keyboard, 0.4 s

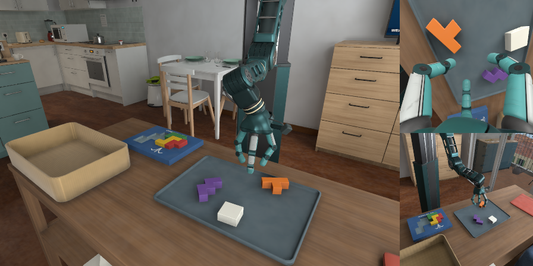R 147 393 645, -8 98 -17, -97 -12 -22, 65, tips 0 -33 152, 47 27 153, -30 18 153. Base. Camera 475, -1 42 91, 100 2 0

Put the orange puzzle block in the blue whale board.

> d69 f14 s18 i8 e11 l5 x1
